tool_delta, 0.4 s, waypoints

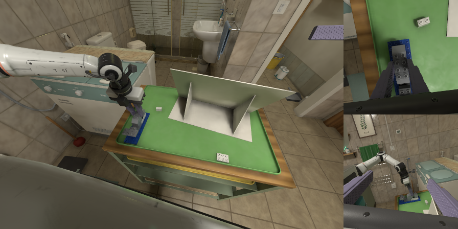R 294 51 223, -97 7 23, 24 34 91, 128. L -167 422 363, 4 98 17, 98 0 -20, 31. Base. Head 15 50. Camera 499, 0 77 64, 100 0 0

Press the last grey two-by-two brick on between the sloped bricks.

R500502500500500500500 L500500501500500500514 B500500500
